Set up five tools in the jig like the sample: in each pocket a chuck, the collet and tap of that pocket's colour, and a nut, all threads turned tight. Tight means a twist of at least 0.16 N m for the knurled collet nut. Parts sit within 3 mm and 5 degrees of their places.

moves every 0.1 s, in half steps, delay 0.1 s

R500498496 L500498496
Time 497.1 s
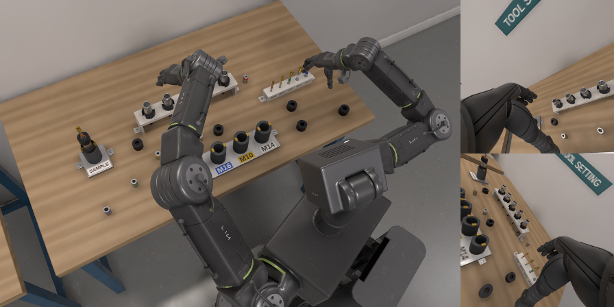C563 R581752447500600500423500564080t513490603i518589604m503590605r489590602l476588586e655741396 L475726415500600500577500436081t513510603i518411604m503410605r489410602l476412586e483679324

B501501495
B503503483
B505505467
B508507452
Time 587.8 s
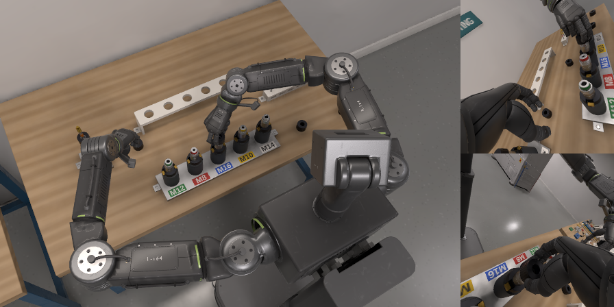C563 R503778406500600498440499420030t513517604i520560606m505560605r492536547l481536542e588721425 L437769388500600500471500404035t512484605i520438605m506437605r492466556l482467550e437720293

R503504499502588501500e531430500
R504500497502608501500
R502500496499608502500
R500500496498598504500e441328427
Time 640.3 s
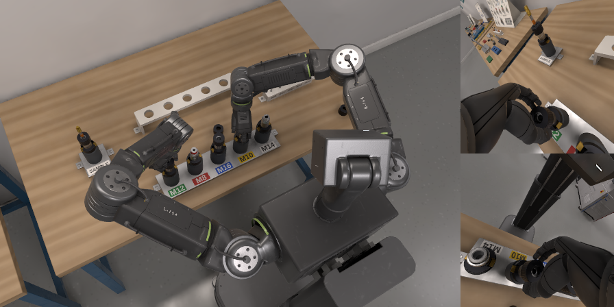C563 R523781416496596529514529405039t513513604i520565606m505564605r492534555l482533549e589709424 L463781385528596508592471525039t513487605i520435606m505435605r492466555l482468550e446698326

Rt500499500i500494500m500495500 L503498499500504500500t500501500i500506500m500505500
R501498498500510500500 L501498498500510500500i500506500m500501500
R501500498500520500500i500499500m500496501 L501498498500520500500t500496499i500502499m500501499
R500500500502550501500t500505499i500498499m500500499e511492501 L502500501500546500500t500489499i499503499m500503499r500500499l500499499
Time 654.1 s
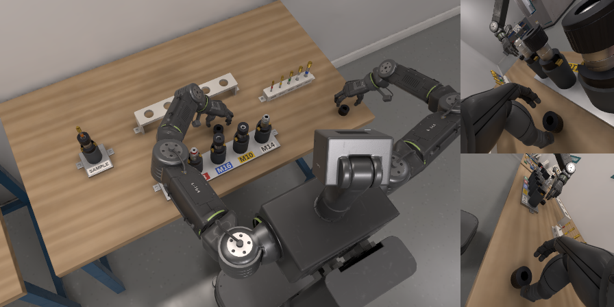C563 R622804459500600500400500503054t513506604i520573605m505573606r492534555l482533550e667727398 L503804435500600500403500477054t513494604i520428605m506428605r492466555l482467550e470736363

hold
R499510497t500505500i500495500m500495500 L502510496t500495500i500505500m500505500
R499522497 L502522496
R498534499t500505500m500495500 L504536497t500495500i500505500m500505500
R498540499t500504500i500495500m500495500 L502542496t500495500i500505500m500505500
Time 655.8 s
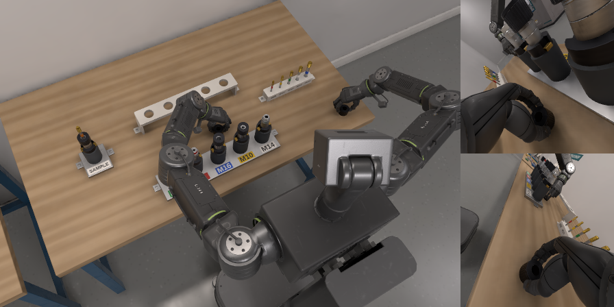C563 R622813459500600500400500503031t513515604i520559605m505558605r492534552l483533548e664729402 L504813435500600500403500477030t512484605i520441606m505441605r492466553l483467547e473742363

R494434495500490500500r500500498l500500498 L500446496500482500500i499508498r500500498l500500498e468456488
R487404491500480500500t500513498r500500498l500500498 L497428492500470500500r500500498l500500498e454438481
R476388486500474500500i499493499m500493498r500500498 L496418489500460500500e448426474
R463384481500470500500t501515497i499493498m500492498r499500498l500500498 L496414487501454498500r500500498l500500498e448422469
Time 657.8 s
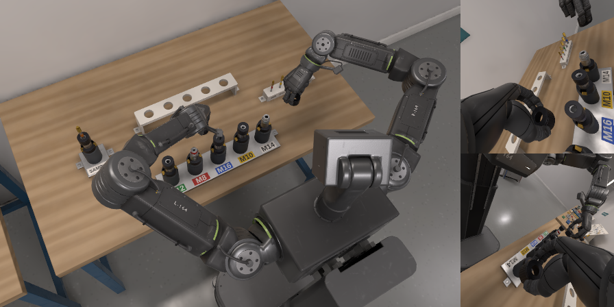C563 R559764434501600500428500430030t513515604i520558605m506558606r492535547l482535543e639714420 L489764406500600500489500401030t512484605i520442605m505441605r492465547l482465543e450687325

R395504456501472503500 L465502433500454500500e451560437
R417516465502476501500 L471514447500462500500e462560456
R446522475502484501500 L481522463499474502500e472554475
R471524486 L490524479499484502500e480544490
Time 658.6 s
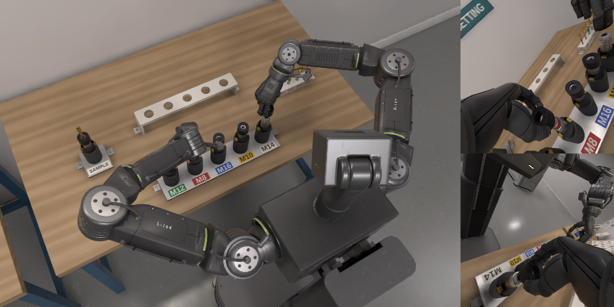C563 R542768427500600500440500420030t513515604i520558605m506558606r492535547l482535543e623715425 L483768396500600500515500401030t512484605i520442605m505441605r492465547l482465543e442700316

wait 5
R504498497
L503500499
R504500497
hold
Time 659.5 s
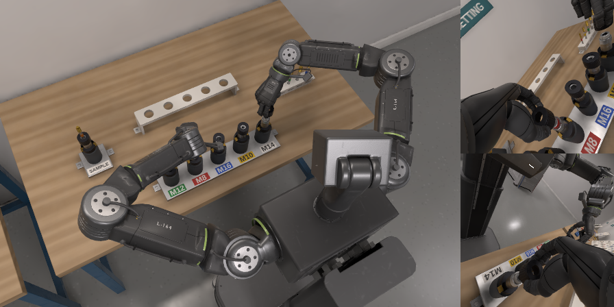C563 R542769427500600500440500420030t513515604i520558605m506558606r492535547l482535543e624715425 L483769396500600500515500401030t512484605i520442605m505441605r492465547l482465543e442700316

hold
R501498498
hold
R501500498 L502500496
R501512498497500501500 L503512499498500499500
R501526498496500503500 L503526504
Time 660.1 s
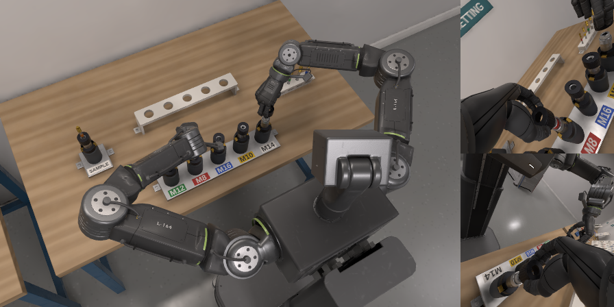C563 R542769427500600500440500420030t513515604i520558605m506558606r492535547l482535543e624715425 L484769396500600500515500401030t512484605i520442605m505441605r492465547l482465543e442701316

R501536498495500504500 L503536504
R503540499 L501540503
R504536497 L501536498
R502532496 L501532498e496530512
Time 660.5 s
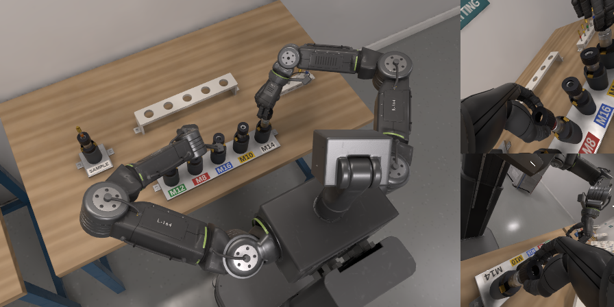C563 R542775427498600498440497420030t513515604i520558605m506558606r492535547l482535543e624719426 L484775397500600499515499401030t512484605i520442605m505441605r492465547l482465543e442704319

R502524496 L502524496e495528506
R502518496500506500500 L501518498500508500500e494526499
R501510498501546498500 L502510496499544502500e494516486
R500504500501590498500 L503506495497586501500e490512470
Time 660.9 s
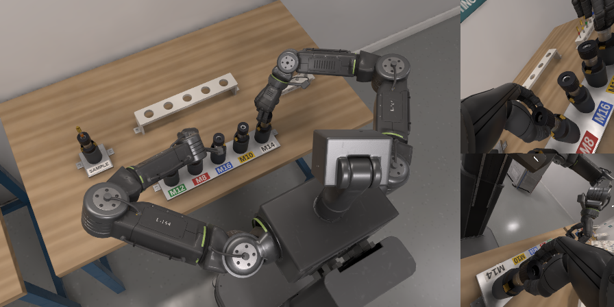C563 R542779427498600498438497421030t512515604i520558605m506558606r492535547l482535543e625721425 L484779397500600499512499401030t513484605i520442605m505441605r492465547l482465543e441708319

R500500500500616500500t503516497m499492497r499501500 L503502495500610500500
R502500501501624503500 L501502498501616498500e492524485
R503500499501620503500 L502500501504614497500i498509498m500509497r500499499e492550498
R502500496500614504500e531474484 L502500501504610497500
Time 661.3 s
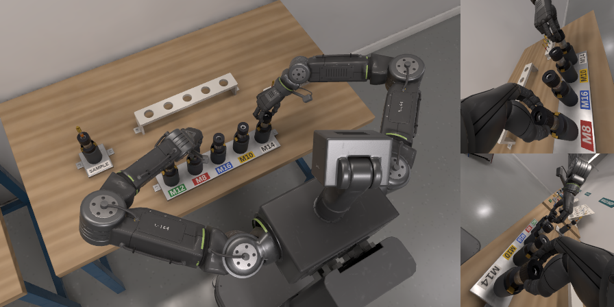C563 R542779428500600500404500472030t513516604i520559605m505558605r491536547l482535543e635714422 L484779396498600497456496410030t513483605i520441605m505440605r492465547l482465543e439711315

R500500496498612504500 L503500499502610496500
R502502496498620504500 L503500499502616496500
R501500498500632504500 L504500497500628496500
R500500500504644505500 L503500495500636496500e527528588
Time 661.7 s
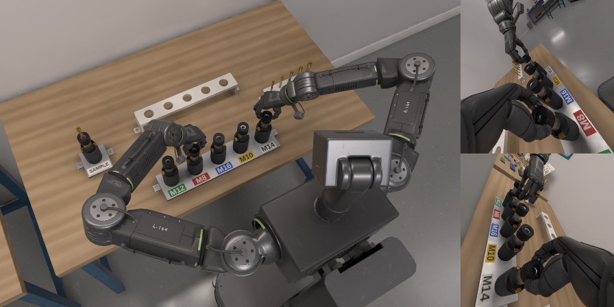C563 R543779428501600500406501535030t511517604i520559605m505559605r491536547l482535543e636714421 L484779396497600499412497453030t515484605i520441605m505441605r492465547l482465543e440719321

R498500499504650505500e403502532 L503500495500638496500e539506600
R499500497504652505500e362452529 L504500497499606497500t498484496r499499500
R499500497504648502500e323388509 L504500497499564497500
R501498498506614501500e344388493
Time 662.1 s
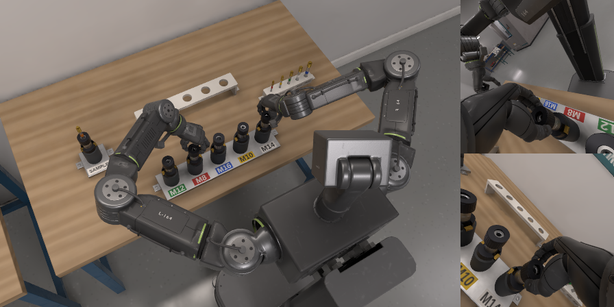C563 R542780428499600499462500592030t511517604i520559605m505559605r491536547l482535543e618709425 L484779396499600500402499519030t514484605i520441605m505442605r491464547l482465543e445719334

R503496499508568497500t505513498m500489497
L502500496500504500500t497484496i499508498m500506498
hold
L503500499
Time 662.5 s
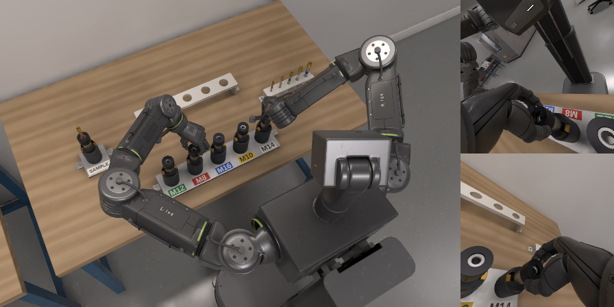C563 R542779428500600503500497600030t513516604i520559605m504558605r491536547l482535543e606699424 L484779396499600501404499527030t513485604i520442605m505442605r491464547l482465543e445719335

R501500498500502500500t501515497m500492497
R501500498
R501500498497500501500t500509499i500495499m500495499 L503500499501500503500t499490498i500504499m500504499
R501500498491500500500t501501500i500499500m500499500e502490496 L503500499502500505500t500498500i500501500m500501500e504484506
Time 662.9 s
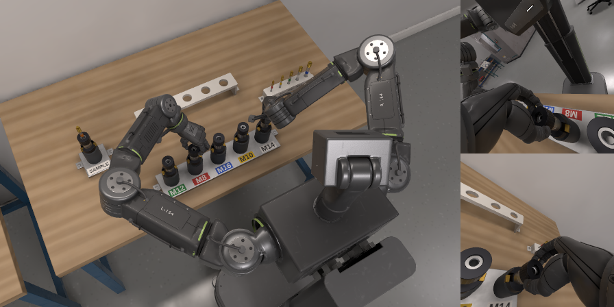C563 R543779428500600502501498600030t513516604i520559605m504558605r491536547l482535543e606699424 L484779396499600500404499527030t513485604i520442605m505442605r491464547l482465543e445719335

R500500500485484499500t501499500i500501500m500501500 L503500499501484512500t500501500i500499500m500499500e501476498
R500502500479448496500t501498500i500501500m500501500 L502500501502448519500t500501500i500498500m500498500
R498502499476410494500t500498500i500502500m500501500e581514499 L504502502500410522500t500502500i499498500m500498500e487462460
R498502499475382492500t500497500i500502500m500502500e595534499 L504502502499380524500t500502500i499498500m500498500
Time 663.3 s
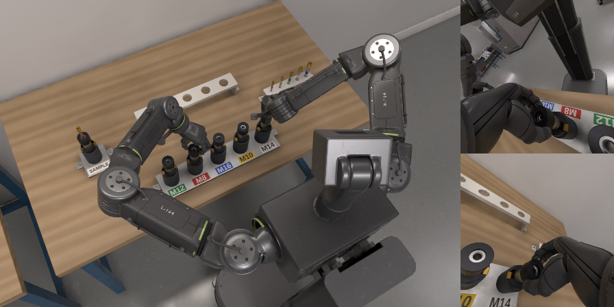C563 R542780428503600492478509597035t514514605i520561606m504561606r491536547l482535543e612698423 L484780396490599499401490504035t513487604i520439605m505439605r491464547l482465543e444715332

R496500498477364488500t499496500i500507500m500507499r500500501l500499502 L504500502495364522500t500503500i499494500m500494500r500501502l500500501
R496500500480356486500t499498500i499507500m501507499r501497503l500499503e555540501 L503500504492356521500t500501500i500493500r500501503l500501503e505440478
R494500499483354485500t499500500i500504500m501506499r500498505l501498504 L501500503489354517500i500495500m500496500r500502506l501502503e506458492
R495500497488354487500m501501500r500499503l500500503 L500500504489354512500i501499500l501501504e508470502
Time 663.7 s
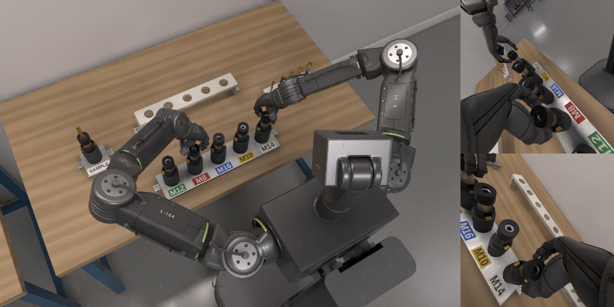C563 R542780427522597488419525553044t513511605i520568606m505568605r492534550l482534546e622704423 L484780396482597482428475435043t513489604i519432605m505433605r491465550l482466545e444705327

R496500495494352490500i500499500r500500502l500500501 L497498505492352507500r500500503l500500503e507488508
R496498494498352495500m500498500r500500502l500500501 L495498504495352504500r500500502
R498498490498352499500l500500501 L495498502499350502500l500500501
R503500490497352501500r500500502 L494498499502350501500r500500502l500500501
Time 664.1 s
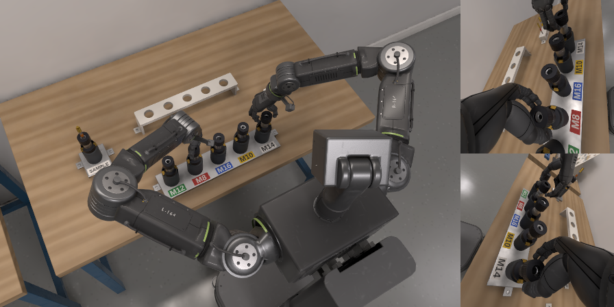C563 R542780428529595508408530477043t513512605i520567606m505567605r492534553l482534548e621709425 L484780396500595470500470405043t513489604i520433605m505433605r491466554l482467548e445703328

R505500491497350501500r500500502l500500501e465534511 L495498497502350501500
R506500492499350502500e454520510 L493498496502350501500r500500501e524486541
R505498494499350502500e447502507 L495498493501350503500l501500501e531480549
R505498494499352502500r500500501e436472501 L496500491499352502500e542470555
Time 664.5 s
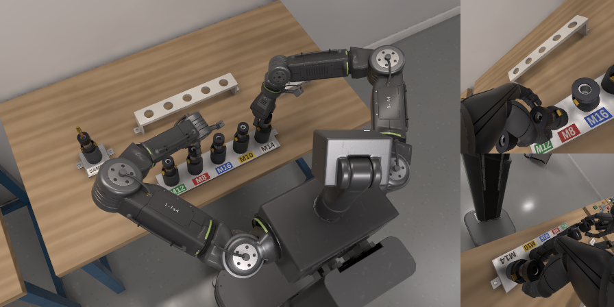C563 R542780427514596526456530415043t513512605i520567606m505567605r492534555l481534549e615713426 L483780397523595480571470436043t513489604i520433605m505433605r491466555l482467549e448700334

R507498495500370500500e435454496 L498498490499352502500e548462556
R506498496500412500500e452460493 L498498490499350502500e558456559
L498498490498368504500e555458550
R503498499l501499501 L500498491498410504500e540472536
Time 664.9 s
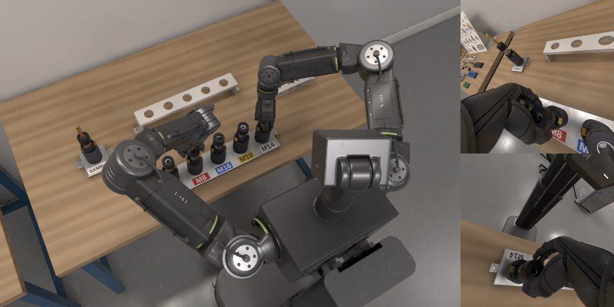C563 R542780427497596529508529405043t513511605i520567606m505567605r492534555l481534549e608707426 L483781396530595503595470507043t513489604i520433605m505433605r491466555l482467550e456694342

Le523486521
R501498498501498498500 L502498496
hold
hold
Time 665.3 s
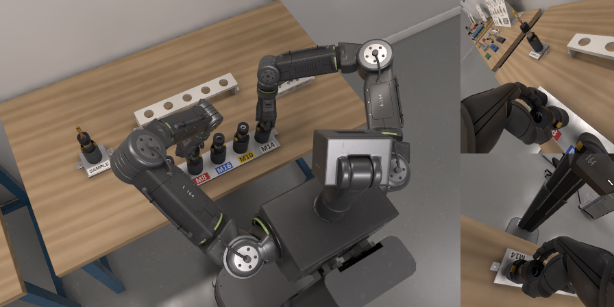C563 R543780427497596529511529405043t513511605i520567606m505567605r492534556l482533550e607706426 L483780396528596508592471526043t513489604i520433605m505433605r491466555l482467550e459692344

Rt500502500i500498500m500499500 Lt500498500i500502500m500502500
R501500498500502500500t500505500i500495500m500495500 L502498496t500495500i500505500m500505500
R501500498500504500500i500495500 L502498496500502500500i500505500
R502500496500506500500t499500500i500494500m500495500 L500500496500506500500t500495500i500505500m500505500
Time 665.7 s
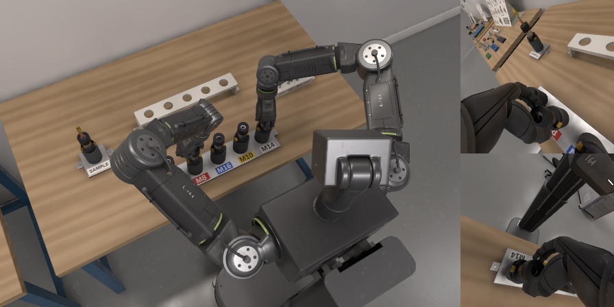C563 R543780427497596529510529405037t513514605i520563606m505563605r492534556l482533550e607706426 L483780396528596508592471526036t513486604i520437605m505437605r491466555l482467550e459692344

R502498496500516500500t500499500i500494500m500495500 L499500497500516500500t500501500i500506500m500505500
R500498496500532500500i500498500 L501500498500532500500t500497500i499502500m500501500
R496498498502570501500t500501500i500498499m501500500e519494498 L502500501500566500500t500490499i499503499m500502499r500500499l500500499
R496500500502608501500t501508499i500496499m500499499r500500499 L503498504500600500500t500483497i499505498m500504498r500500497l500500498
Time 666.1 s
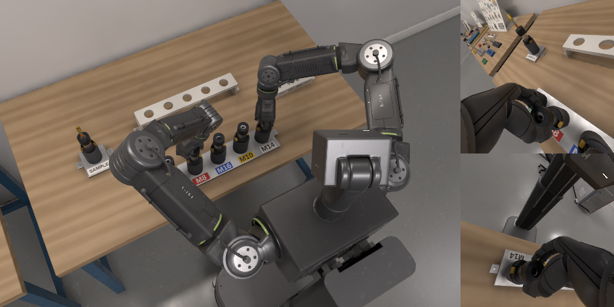C563 R543780427502596529494529405036t512512605i520560606m505560605r492534556l482533550e608706426 L483780396529596503595471511035t514486605i520438606m505439605r491466555l482467550e458692343

R495500502500636500500t501514498i499493499m500496499r500500497l500500498e535480493 L504498506501626498500i499507498m500505498
R494500504499648502500t502517497i499491498m499493498e542486492 L504500506501638498500t500484496i499509498m500507498l501500498e448540451
R493498505499652502500t502515497l501500498e546492494 L504500505501642498500t500486497m500508498r500500498l501500498e442558446
R495498506501654503500t503516497i499491498m500491498r500500498l501501498e546500494 L504498505500644500500r500500498e443568444
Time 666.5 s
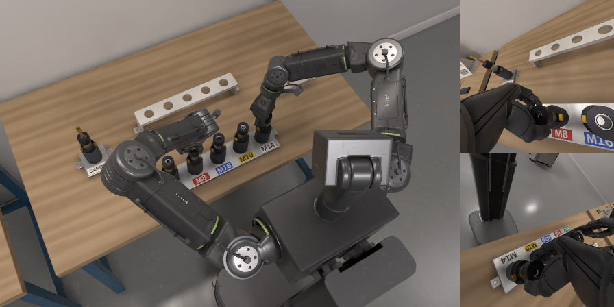C563 R542780427523595520428530437032t512515604i520559605m505561605r492533553l482533548e615703425 L483780396524595482578470444033t513483604i520438605m505438605r491466552l482467547e451696336

R497500505501654503500r500500498e543504495 L507498504502644501500r500500498l500500498
R501498507501654503500r500500498l500500498e531504496 L508500502502644501500
R504498506499656502500i498491498r500500498l500500498e517500497 L509498500501644498500t500485497r500500498l500500498
R504498506499656502500 L508500497501644498500
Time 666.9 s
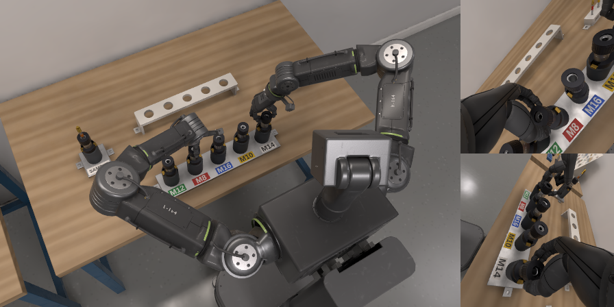C563 R542780428530595495406530514032t512515604i521559605m506561605r492533551l482534545e621704424 L484780396504595470513470406033t513484604i520438605m505438605r492466550l482467545e445703329

R506500505502656501500r500500498l500500498 L509498496501644498500
R507500504502656501500e469482500 L509498496503644499500r500499498l500499499
R510500503503656499500e457482501 L508500493503644499500
R511498501503656499500m499491497r500501499l500501499e445482501 L506500492500644500500
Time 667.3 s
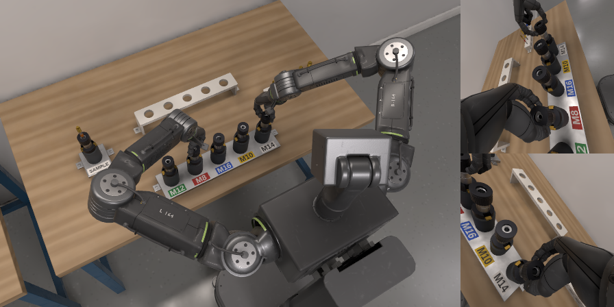C563 R542781428515595474450530581032t512515604i520559605m506561605r492533549l482534544e618701424 L484781396482596477441470425033t512484605i520439605m505438605r492465548l482466544e444708328

R512498499501656498500e436478499 L506498492500646500500
R511498496501656498500e430474496 L505498489500646500500e513526540
R510500494501656498500e420464489 L504498488501646498500e518520545
R511498492500648496500r500501499e417456482 L503498490500646500500e524504550
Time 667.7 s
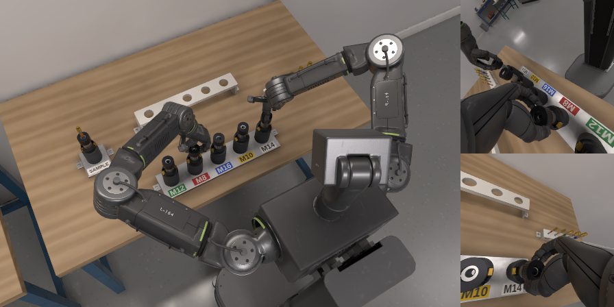C563 R543781429489595472530530591032t512515604i520559605m505561605r492534548l482535543e608697423 L484781396471596497405470491033t512484605i520439605m505438605r492465548l482466543e445712333

R506498492500608496500e437466484 L501500489500646500500e532474557
Re461480489 L500498491500638500500e543448556
R503498495 L499498493500598500500e536452543
R503498495500508500500 L500498496499556502500
